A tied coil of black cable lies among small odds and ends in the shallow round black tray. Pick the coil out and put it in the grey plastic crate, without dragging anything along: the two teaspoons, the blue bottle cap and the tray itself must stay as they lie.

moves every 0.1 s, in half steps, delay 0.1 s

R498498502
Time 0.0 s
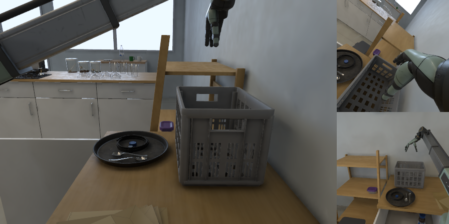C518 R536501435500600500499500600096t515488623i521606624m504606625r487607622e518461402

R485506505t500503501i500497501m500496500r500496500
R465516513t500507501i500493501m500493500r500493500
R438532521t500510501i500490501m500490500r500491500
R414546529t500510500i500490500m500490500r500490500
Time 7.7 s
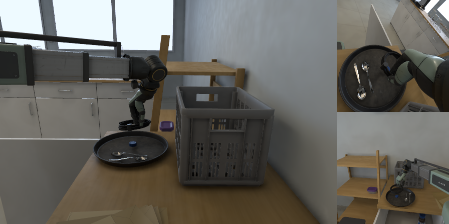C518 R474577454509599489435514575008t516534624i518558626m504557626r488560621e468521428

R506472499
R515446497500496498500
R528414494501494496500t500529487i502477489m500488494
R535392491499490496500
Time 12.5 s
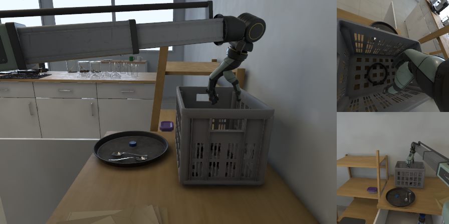C518 R550544434526596491421527555072t515503624i521590626m504590625r487590622e537490419

R498398502
R498420502
R498446502
hold
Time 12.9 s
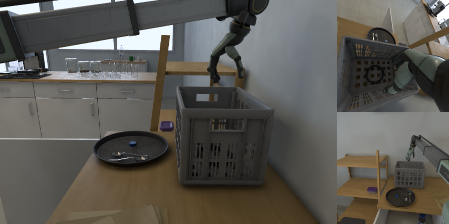C518 R550526434526596491421527555072t515503624i521590625m504590625r487590622e537474419

hold
hold
hold
hold
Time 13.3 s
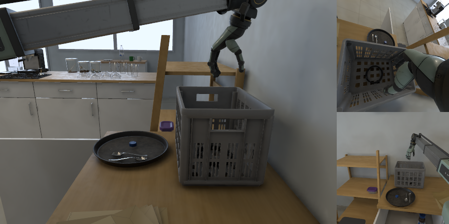C518 R550523434526596491421527555072t515503624i521590625m504590625r487590622e537471419

hold
hold
hold
hold
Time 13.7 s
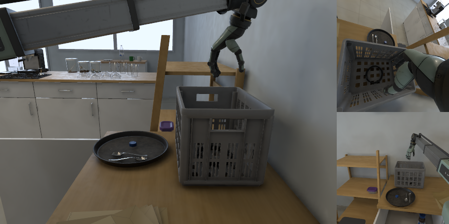C518 R550523434526596491421527555072t515503624i521590625m504590625r487590622e537471419

hold
hold
hold
hold
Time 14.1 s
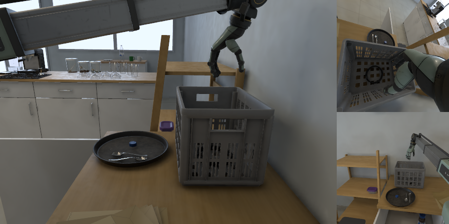C518 R550523434526596491421527555072t515503624i521590625m504590625r487590622e537471419

done
